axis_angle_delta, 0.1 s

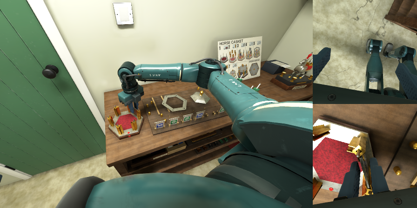R 510 -141 65, 0 1 -100, 33 -94 -1, 18. L 304 263 233, 1 0 -100, 0 -100 0, 110. Base. Head -29 43. Camera 101 -41 485, 63 -36 -69, -49 -87 0

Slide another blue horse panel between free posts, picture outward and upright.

right position: -0.1 0.0 2.2; rotation: 0.06 -0.01 1.00 0.3
base: 0.0 0.0 0.0
